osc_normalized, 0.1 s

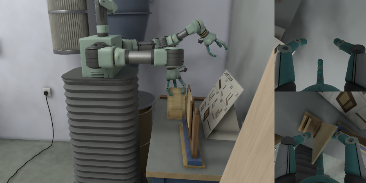R 443 66 168, 20 1 -98, 0 -100 -1, 58, tips 0 -37 147, 32 19 146, -32 18 146. L 737 334 387, 71 19 -68, 17 89 42, 82, tips 0 49 147, 42 -25 147, -42 -25 147. Base. Camera 382 -1265 600, -13 94 -31, 99 13 -2

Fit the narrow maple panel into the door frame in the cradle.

[0.000, 0.000, 0.000, 0.000, 0.000, 0.000, 0.21, 0.000, 0.011, 0.012, -0.012, -0.005, 0.002, 0.020, -0.010, 0.000, 0.000, 0.000, 0.000, 0.000, 0.000, 0.000, -0.16, 0.000, 0.000, 0.000, 0.000, 0.000, 0.000, 0.000, 0.000, 0.000, 0.000, 0.000, 0.000]
